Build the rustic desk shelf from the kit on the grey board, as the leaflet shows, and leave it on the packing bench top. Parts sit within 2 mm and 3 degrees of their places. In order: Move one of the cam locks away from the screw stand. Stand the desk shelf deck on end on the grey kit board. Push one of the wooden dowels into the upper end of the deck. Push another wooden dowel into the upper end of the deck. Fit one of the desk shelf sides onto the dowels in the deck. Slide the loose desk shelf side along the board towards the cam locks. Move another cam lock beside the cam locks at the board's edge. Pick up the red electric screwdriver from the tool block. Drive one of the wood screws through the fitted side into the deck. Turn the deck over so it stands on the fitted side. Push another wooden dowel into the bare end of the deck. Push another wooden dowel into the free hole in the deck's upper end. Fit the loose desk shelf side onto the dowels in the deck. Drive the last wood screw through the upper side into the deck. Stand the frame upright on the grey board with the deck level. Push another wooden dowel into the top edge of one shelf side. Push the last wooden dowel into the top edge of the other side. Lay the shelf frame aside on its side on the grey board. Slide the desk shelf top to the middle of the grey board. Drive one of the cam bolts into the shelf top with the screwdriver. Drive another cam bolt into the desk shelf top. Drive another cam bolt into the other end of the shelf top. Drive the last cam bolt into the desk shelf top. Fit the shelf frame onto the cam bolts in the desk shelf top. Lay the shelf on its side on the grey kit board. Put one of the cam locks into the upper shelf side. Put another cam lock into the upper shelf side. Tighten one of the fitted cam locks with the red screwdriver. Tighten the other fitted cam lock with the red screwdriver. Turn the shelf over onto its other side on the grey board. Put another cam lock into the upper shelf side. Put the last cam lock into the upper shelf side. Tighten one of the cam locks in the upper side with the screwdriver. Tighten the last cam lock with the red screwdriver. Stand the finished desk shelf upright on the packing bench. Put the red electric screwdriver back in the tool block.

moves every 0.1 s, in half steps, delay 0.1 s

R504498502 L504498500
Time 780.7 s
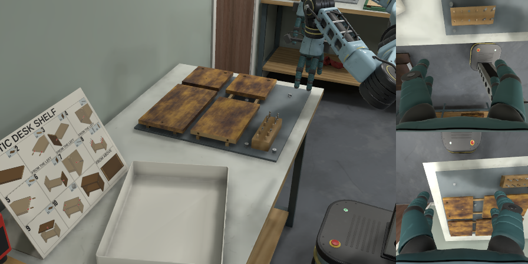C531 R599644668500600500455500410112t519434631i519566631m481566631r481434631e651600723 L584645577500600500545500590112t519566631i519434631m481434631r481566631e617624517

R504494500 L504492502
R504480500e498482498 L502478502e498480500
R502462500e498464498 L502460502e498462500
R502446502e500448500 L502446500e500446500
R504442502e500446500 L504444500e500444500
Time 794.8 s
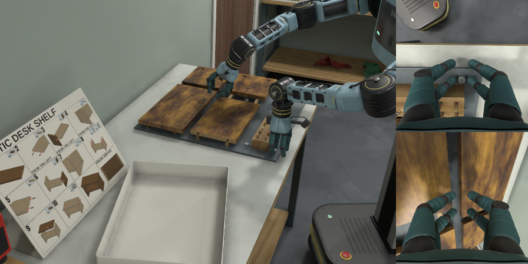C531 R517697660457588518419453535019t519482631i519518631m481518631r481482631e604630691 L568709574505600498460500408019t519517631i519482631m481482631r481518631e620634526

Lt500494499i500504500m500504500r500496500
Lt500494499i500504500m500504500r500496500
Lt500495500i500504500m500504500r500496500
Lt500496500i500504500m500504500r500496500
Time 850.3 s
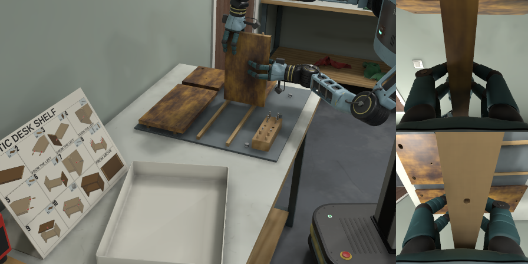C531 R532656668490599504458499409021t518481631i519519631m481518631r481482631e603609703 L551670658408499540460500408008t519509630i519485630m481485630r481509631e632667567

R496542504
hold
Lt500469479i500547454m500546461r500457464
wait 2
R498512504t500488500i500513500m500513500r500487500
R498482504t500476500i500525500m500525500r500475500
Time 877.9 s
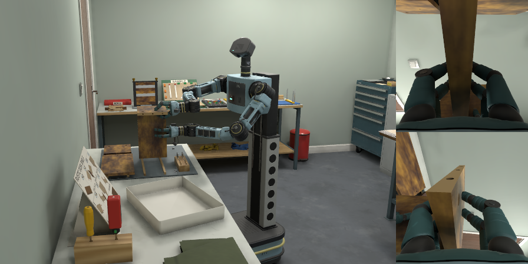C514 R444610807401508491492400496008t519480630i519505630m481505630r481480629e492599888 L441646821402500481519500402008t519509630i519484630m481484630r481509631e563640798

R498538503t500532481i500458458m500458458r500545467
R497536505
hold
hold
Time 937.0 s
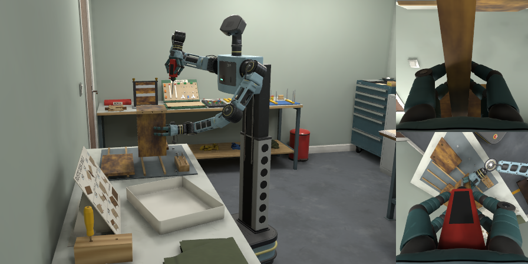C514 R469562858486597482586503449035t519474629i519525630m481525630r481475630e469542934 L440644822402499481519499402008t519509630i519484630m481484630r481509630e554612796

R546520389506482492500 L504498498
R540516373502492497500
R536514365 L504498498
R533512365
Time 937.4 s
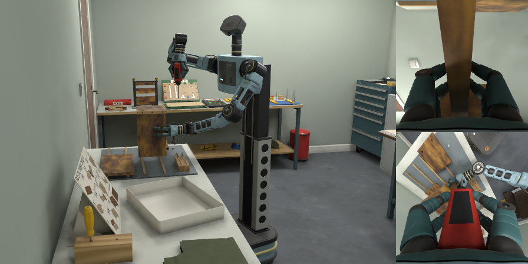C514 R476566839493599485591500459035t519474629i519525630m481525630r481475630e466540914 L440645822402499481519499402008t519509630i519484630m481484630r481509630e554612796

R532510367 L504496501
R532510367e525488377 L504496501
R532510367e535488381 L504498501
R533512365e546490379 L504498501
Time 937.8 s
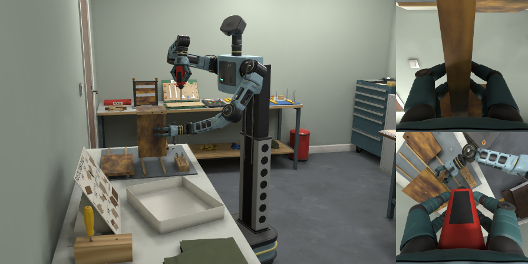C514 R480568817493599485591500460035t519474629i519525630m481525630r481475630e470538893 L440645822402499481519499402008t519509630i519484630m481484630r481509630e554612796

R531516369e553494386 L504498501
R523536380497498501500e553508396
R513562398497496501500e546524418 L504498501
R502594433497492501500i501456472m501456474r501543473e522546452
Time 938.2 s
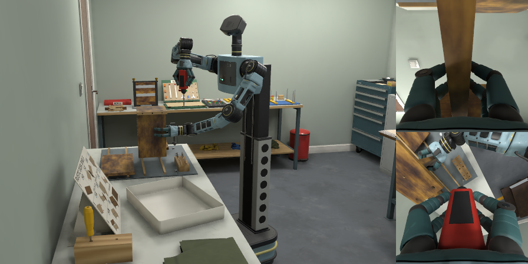C514 R484573795494599486592500460035t519474629i519525630m481525630r481475630e479539874 L440645822402499481519499402008t519509630i519484630m481484630r481509630e554612796

R490614464496490502500i501456472m501456474r501543473e503562478 L502498501
R483626486496488502500i501456472m501456474r501543473e491572496 L501498503
R479630495496488502500i501456472m501456474r501544473
R481632497497488501500i501456472m501456474r501544473 L502498504
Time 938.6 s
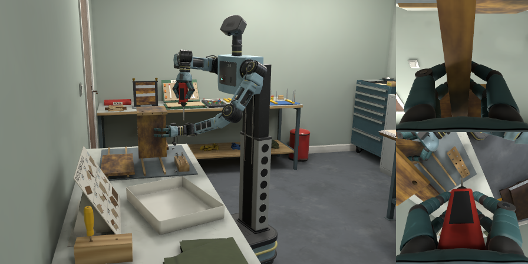C514 R483593787494599485594500466035t519474629i519525630m481525630r481475630e479549871 L440646821402499481519499402008t519509630i519484630m481484630r481509630e553613796

R481632497499488502500i501456472m501456474r501544473
R483634496499488502500i501456472m501456474r501544473 L504498501
R483632496499490502500i501456472m501456474r501543473 L504498501
R487626498499492502500i501456472m501456474r501543473e514560493
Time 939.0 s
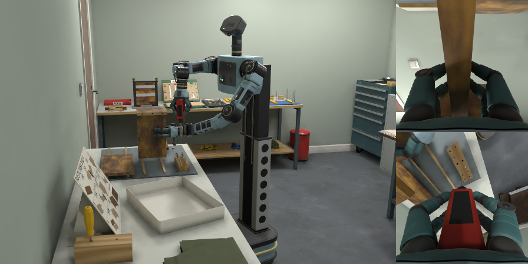C514 R479616786495599484596500473035t519474629i519525630m481525630r481475630e479561871 L440646822402499481519499402008t519509630i519484630m481484630r481509630e553613797

R490616500i501456472m501456474r501543473e517552492 L503500502499500502500
R496596502499498502500i501456472m501456473r501544472e516542494
R499574504i501455472m501456473r501544472e514538497
R501544503i501455472m501456473r501544472e511522495
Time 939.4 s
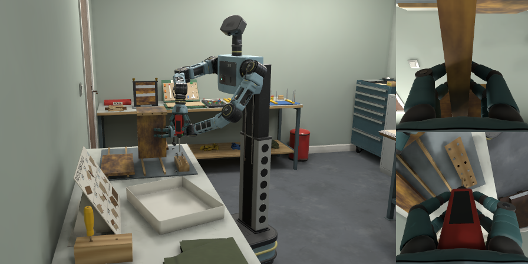C514 R478635785495599484597501476035t519474629i519525630m481525630r481475630e482569870 L440646822402498481519499402008t519509630i519484630m481484630r481509630e553612797

Ri501455472m501456473r501544472
R501502503i501456472m501456473r501544472
Ri501456472m501456473r501544472
Ri501456472m501456473r501544472
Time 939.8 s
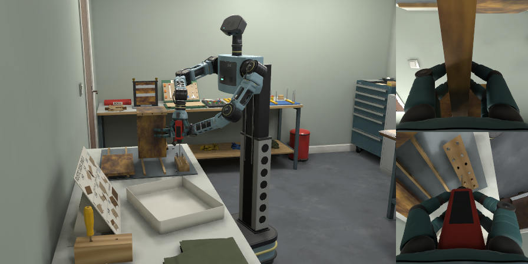C514 R478640785495599484597501476035t519474629i519525630m481525630r481475630e482570870 L440646822402499481519499402008t519509630i519484630m481484630r481509630e553612797

Ri501455472m501456473r501544472
Ri501455472m501456473r501544472
Ri501455472m501456473r501544472
Ri501456472m501456473r501544472
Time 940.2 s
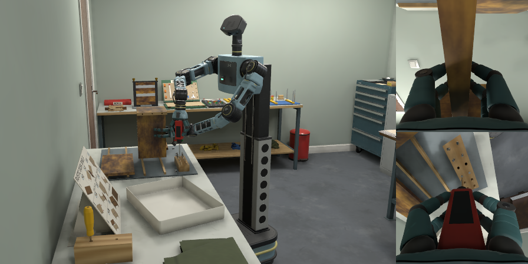C514 R477640785495599484597501476035t519474629i519525630m481525630r481475630e482570870 L440646822402499481519499402008t519509630i519484630m481484630r481509630e553612797

Ri501456472m501456473r501544472
Ri501456472m501456473r501544472
R501496503i501455472m501456473r501544472
Ri501455472m501456473r501544472
Ri501455472m501456473r501544472
Ri501456472m501456473r501544472
Ri501456472m501456473r501544472
Ri501456472m501456473r501544472
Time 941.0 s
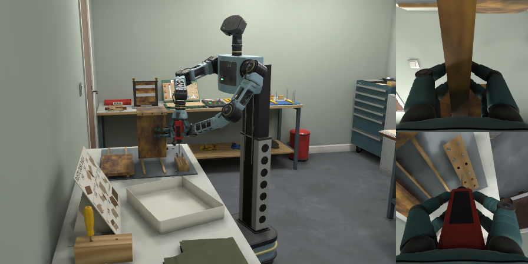C514 R477640785495599484597501476035t519474629i519525630m481525630r481475630e482570870 L440646822402499481519499402008t519509630i519484630m481484630r481509630e553612797

Ri501455472m501456473r501544472
R502502501498500499500i501455472m501456473r501544472
R502508501i501455472m501456473r501544472
R502512501i501456472m501456473r501544472
R502510501i501456472m501456473r501544472
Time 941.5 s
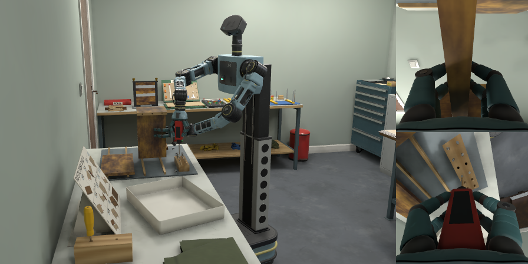C514 R477641785496598483597500476035t519474629i519525630m481525630r481475630e483571870 L440646822402499481519499402008t519509630i519484630m481484630r481509630e553612797

Ri501456472m501456473r501544472
Ri501455472m501456473r501544472
R502498504i501455472m501456473r501544472
Ri501455472m501456473r501544472
Ri501456472m501456473r501544472
Ri501456472m501456473r501544472
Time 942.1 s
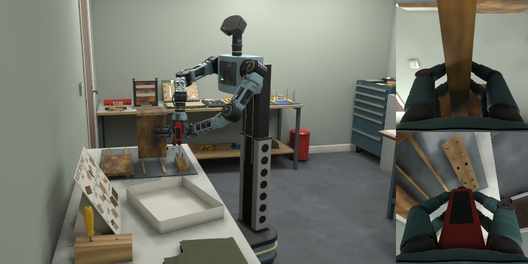C514 R477642785496598483597500476035t519474629i519525630m481525630r481475630e483572870 L440646822402499481519499402008t519509630i519484630m481484630r481509630e553612797

R502498501i501456472m501456473r501544472
R502502501i501455472m501456473r501544472
R502506501
R502510501
Ri501456472m501456473r501544472
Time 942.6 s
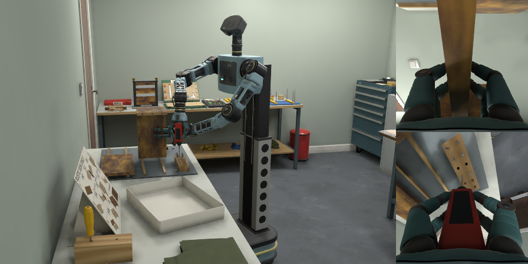C514 R477643785496598483597500476035t519474629i519525630m481525630r481475630e483572869 L440646822402499481519499402008t519509630i519484630m481484630r481509630e553612797

R502504504i501456472m501456473r501544472
hold
Ri501455472m501456473r501544472
hold
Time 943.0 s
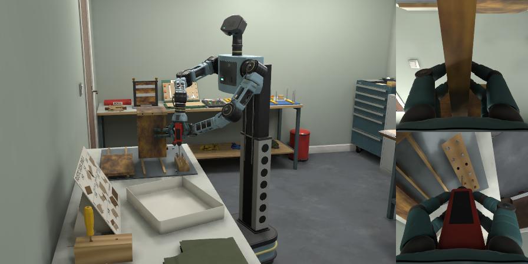C514 R477644785496598483597500476035t519474629i519525630m481525630r481475630e484573869 L440646822402499481519499402008t519509630i519484630m481484630r481509630e553612797

hold
R503474502
R503442502
R502402501
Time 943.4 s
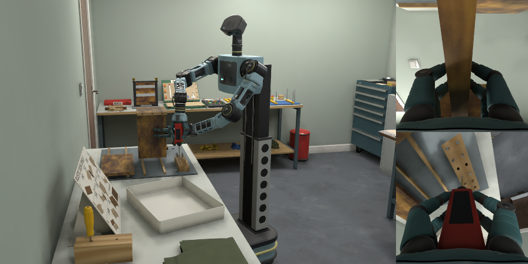C514 R477641785496598483597500476035t519474629i519525630m481525630r481475630e483571870 L440646822402499481519499402008t519509630i519484630m481484630r481509630e553612797

R503376502
R508362506500504500500e480436508
R514356507500506500500e483428508
R519356508500510500500
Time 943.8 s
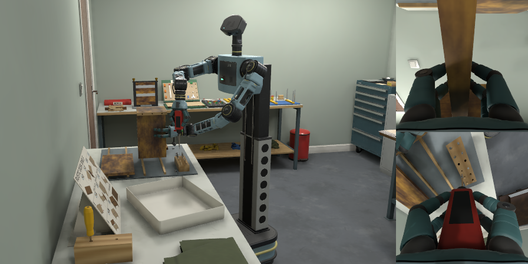C514 R478620786495598483597500474035t519474629i519525630m481525630r481475630e479562872 L440646822402499481519499402008t519509630i519484630m481484630r481509630e553612797

R520356509500510500500
R522356510501510498500
R522356510500510500500 L504500501
R522358510500512500500i501456472m501456473r501544472
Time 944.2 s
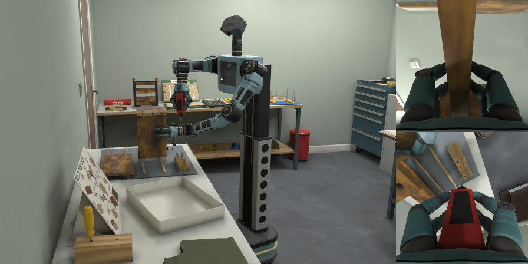C514 R481596787494598483595500469035t519474629i519525630m481525630r481475630e478551872 L440646822402499481519499402008t519509630i519484630m481484630r481509630e553612797

R519358511502512501500e518426491
R510360517500514500500
R498364525500514500500i501455472m501456473r501544472
R468382541500518500500
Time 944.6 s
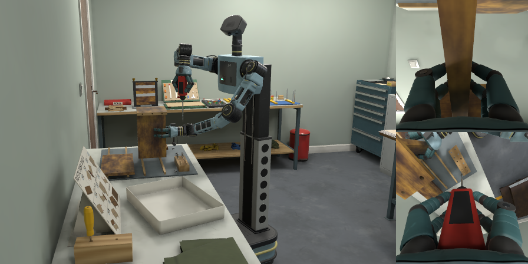C514 R483573789493598483592500461035t519474629i519525630m481525630r481475630e480539872 L440646822402499481519499402008t519509630i519484630m481484630r481509630e553612797

R438406557500522500500
R409438571500524500500
R392462577500524500500t500527489i501456472m501456473r501544472
R386480580500524500500i501456472m501456473r501544472e466498557
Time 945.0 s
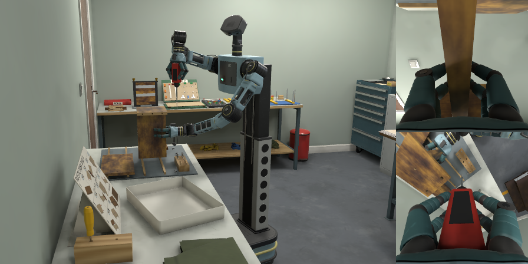C514 R469560799491598484586500450035t519474629i519525630m481525630r481475630e477534879 L440646822402499481519499402008t519509630i519484630m481484630r481509630e553612797

R384488579502524501500i501455472m501456473r501544472e472496556
R385490577502524501500e477498555
R388490576502522501500e483496544
R395490574500522500500t500528489i501455472m501456473r501544472e486500539
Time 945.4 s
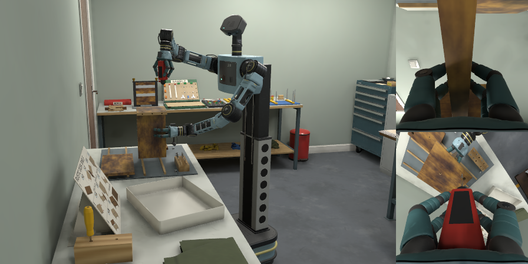C514 R449559812489598486579500438035t519474629i519525630m481525630r481475630e472534889 L440646822402499481519499402009t519509630i519484630m481484630r481509630e553612797

R405494566500520500500i501455472m501456473r501544472e490500529
R430510549500514500500i501455472m501456473r501544472
R457524531502508501500i501455472m501456473r501544472
R483524515i501455472m501456473r501544472
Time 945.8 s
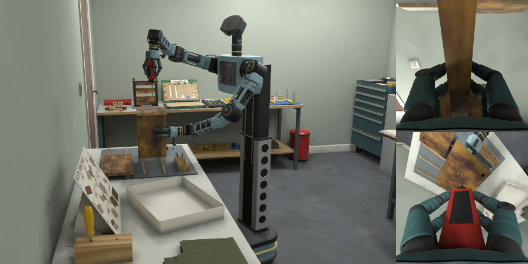C514 R435560822489598487573499431035t519474629i519525630m481525630r481475630e470535894 L440646822402499481519499402009t519509630i519484630m481484630r481509630e553612797

R497512505501502503500i501455472m501456473r501544472
Ri501455472m501456473r501544472
Ri501455472m501456473r501544472
Ri501456472m501456473r501544472
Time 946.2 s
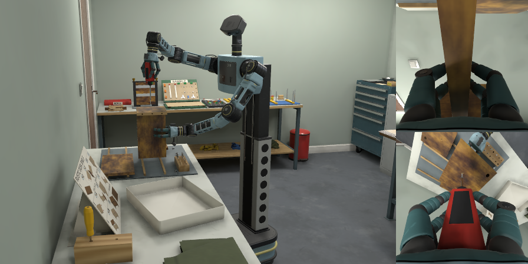C514 R434562822487598487572500431035t519474629i519525630m481525630r481475630e470536895 L440646822402499481519499402009t519509630i519484630m481484630r481509630e553612797

Ri501456472m501456473r501544472
Ri501456472m501456473r501544472
Ri501455472m501456473r501544472
Ri501455472m501456473r501544472
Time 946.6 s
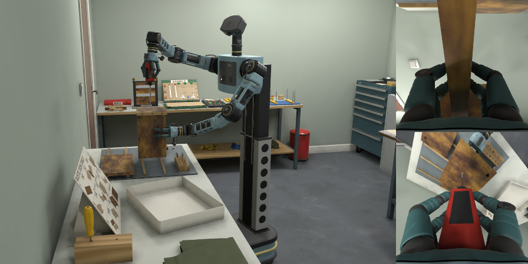C514 R434562822487598487572500431035t519474629i519525630m481525630r481475630e470536895 L440646822402499481519499402009t519509630i519484630m481484630r481509630e553612797

Ri501456472m501456473r501544472
Ri501456472m501456473r501544472
R506498499i501456472m501456473r501544472
Ri501455472m501456473r501544472
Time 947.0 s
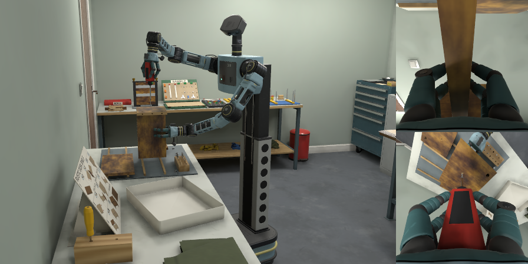C514 R434562822487598487572500431035t519474629i519525630m481525630r481475630e470536895 L440646822402499481519499402009t519509630i519484630m481484630r481509630e553612797

Rt499527490i501455472m501456473r501544472
Ri501456472m501456473r501544472
Ri501456472m501456473r501544472
Ri501456472m501456473r501544472
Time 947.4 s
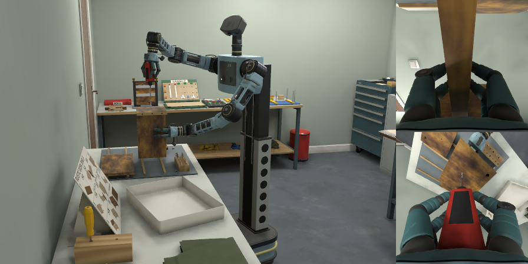C514 R434562822487598487572500431035t518474630i519525630m481525630r481475630e470536895 L440646822402499481519499402009t519509630i519484630m481484630r481509630e553612797

Ri501456472m501456473r501544472
R504500501i501456472m501456473r501544472
R504508501501500498500i501456472m501456473r501544472
R503514499i501456472m501456473r501544472
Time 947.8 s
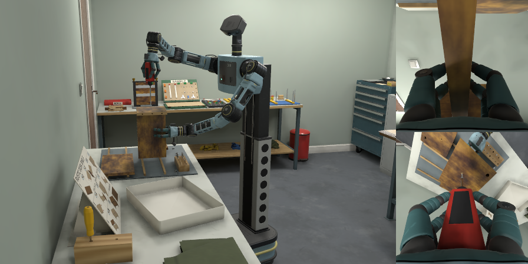C514 R435563822488598487572500431035t518474630i519525630m481525630r481475630e470536895 L440646822402499481519499402009t519509630i519484630m481484630r481509630e553612797

R503512499i501456472m501456473r501544472
R503506499i501456472m501456473r501544472
Ri501456472m501456473r501544472
Ri501456472m501456473r501544472
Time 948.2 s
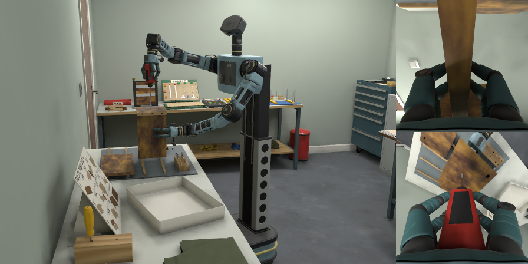C514 R434565822488599488572500431035t518474630i519525630m481525630r481475630e469537895 L440646822402499481519499402009t519509630i519484630m481484630r481509630e553612797

Ri501456472m501456473r501544472
Ri501456472m501456473r501544472
Ri501456472m501456473r501544472
Ri501456472m501456473r501544472
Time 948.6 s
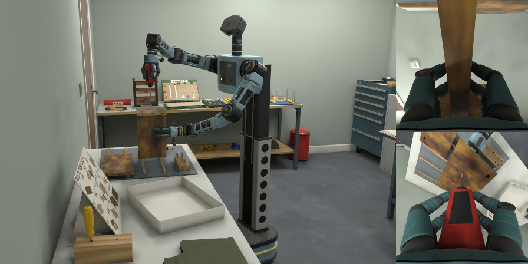C514 R434565822488599488572500431035t518474630i519525630m481525630r481475630e469537895 L440646822402499481519499402009t519509630i519484630m481484630r481509630e553612797

Ri501456472m501456473r501544472
Ri501456472m501456473r501544472
R504498501
R503500502
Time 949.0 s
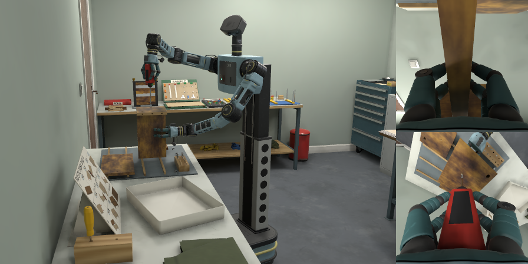C514 R434565822488599488572500431035t518474630i519525630m481525630r481475630e469537895 L440646822402499481519499402009t519509630i519484630m481484630r481509630e553612797

R503502502
R503504502
R504504501
R504504501
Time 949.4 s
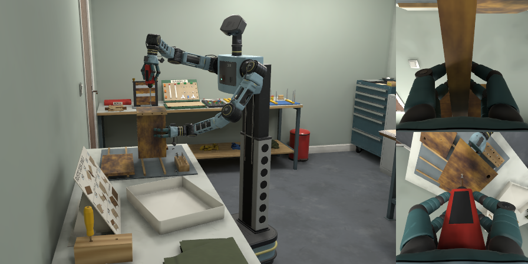C514 R434566822488599488572500431035t518474630i519525630m481525630r481475630e469538895 L440646822402499481519499402009t519509630i519484630m481484630r481509630e553612797

hold
hold
hold
hold
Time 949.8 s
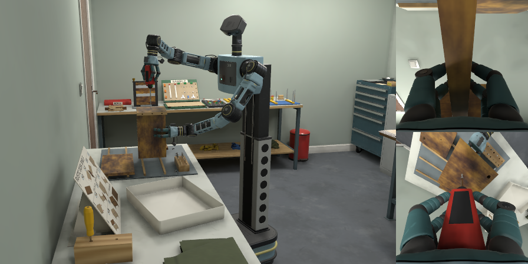C514 R434567822488599488572500431035t518474630i519525630m481525630r481475630e469538895 L440646822402499481519499402009t519509630i519484630m481484630r481509630e553612797

R504504501
R503514499
R503524499
R504526501
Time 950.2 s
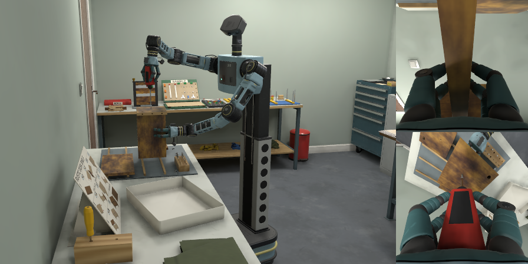C514 R434569822488599488572500431035t518474630i519525630m481525630r481475630e469539896 L440646822402499481519499402009t519509630i519484630m481484630r481509630e553612797

R503524502
R503518502
R503522502
R500524500
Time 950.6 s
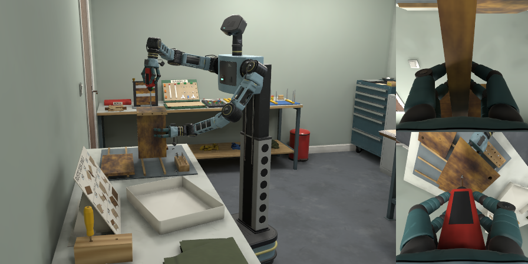C514 R435571822488598487572500431035t518474630i519525630m481525630r481475630e468541896 L440646822402499481519499402009t519509630i519484630m481484630r481509630e553612797

R498526499t501530486i500456473r500543474
hold
R497528501
R497528501i500455472m500455472r500544473
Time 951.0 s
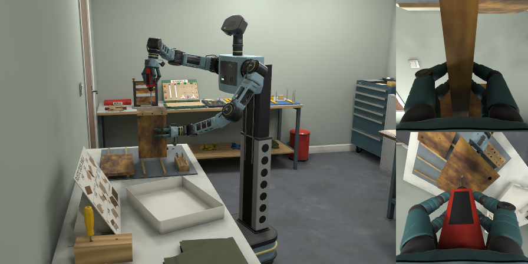C514 R435571822487598487572500431035t519474629i519525630m481525630r481475630e468541896 L441646822402499481519499402009t519509630i519484630m481484630r481509630e553612797

hold
R497528501 L499500502499498502500
hold
hold
